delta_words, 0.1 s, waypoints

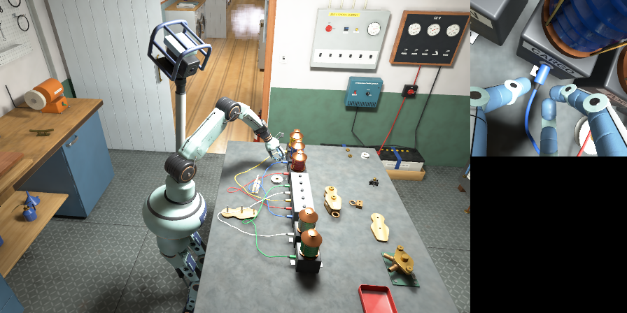R 297 1117 1616, 56 83 -10, -8 -6 -99, 19, tips 0 -31 146, 8 5 146, -9 5 147. Base. Camera 1196, 1 57 82, 100 -1 0

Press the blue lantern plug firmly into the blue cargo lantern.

R right 12 down 15 near 1 tipaway 0 close 1t500499501i500500500m500500500 B500500500
